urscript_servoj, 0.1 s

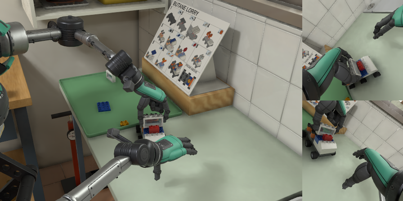R joints 65 55 -73 106 -127 28 -153, 567 -95 65, 26 29 -92, 77 52 38, 96, tips 15 -12 123, 21 106 124, 4 106 125, -13 107 122, -28 104 102. L joints 92 37 -90 105 52 -76 72, 544 66 104, -1 0 -100, -100 0 1, 39, tips 14 -8 125, 13 -80 125, 6 -45 62, -10 -43 56, -22 -42 51. Torso joints 266. Base. Camera 391 -802 674, 14 86 -49, 99 -16 1
servoj([1.1370, 0.9584, -1.2787, 1.8423, -2.2216, 0.4933, -2.6702]) # right
rq_move(0) # right
set_thumb([0.015, -0.012, 0.123]) # right
set_index([0.021, 0.106, 0.124]) # right
set_middle([0.004, 0.106, 0.125]) # right
set_ring([-0.013, 0.107, 0.122]) # right
set_little([-0.028, 0.104, 0.102]) # right
servoj([1.6012, 0.6524, -1.5642, 1.8347, 0.9014, -1.3208, 1.2635]) # left
rq_move(151) # left
set_thumb([0.014, -0.008, 0.125]) # left
set_index([0.013, -0.080, 0.125]) # left
set_middle([0.006, -0.045, 0.062]) # left
set_ring([-0.010, -0.043, 0.056]) # left
set_little([-0.022, -0.042, 0.051]) # left
set_torso([0.266])
set_base([0.000, 0.000, 0.0000])

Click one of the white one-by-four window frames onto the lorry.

servoj([1.5973, 0.6558, -1.5629, 1.8346, 0.8989, -1.2976, 1.2429]) # left
rq_move(191) # left
set_thumb([0.016, -0.044, 0.118]) # left
set_index([0.019, -0.045, 0.116]) # left
set_middle([0.006, -0.045, 0.063]) # left
set_ring([-0.010, -0.042, 0.056]) # left
set_little([-0.021, -0.041, 0.051]) # left
set_base([0.000, 0.000, 0.0001])
